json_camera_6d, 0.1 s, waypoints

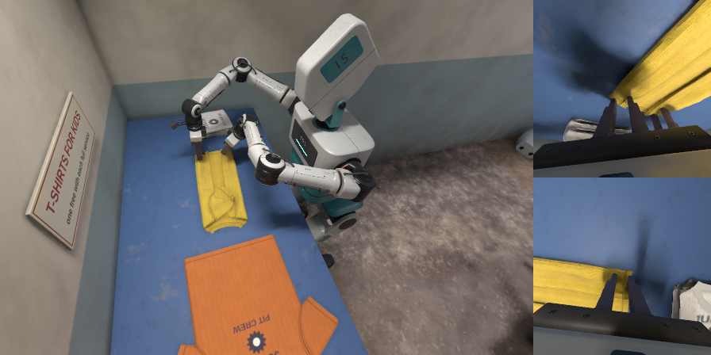R -320 -107 1171, -9 65 75, -25 -74 62, 24. L -200 -135 1203, -50 34 80, -51 63 -59, 24. Base. Camera 858, 8 -65 -76
{"right": {"position": [-0.320, -0.107, 1.171], "rotation": [-0.965, 0.135, -0.227, -0.250, -0.744, 0.619], "gripper": 0.024}, "left": {"position": [-0.200, -0.135, 1.203], "rotation": [0.703, 0.698, 0.136, -0.510, 0.628, -0.588], "gripper": 0.024}, "base": [0.000, 0.000, 0.000]}

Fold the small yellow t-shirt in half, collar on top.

{"right": {"position": [-0.320, -0.102, 1.173], "rotation": [-0.965, 0.138, -0.224, -0.250, -0.743, 0.620], "gripper": 0.017}, "left": {"position": [-0.203, -0.130, 1.204], "rotation": [0.706, 0.695, 0.134, -0.506, 0.628, -0.591], "gripper": 0.018}, "base": [0.000, 0.000, 0.000]}
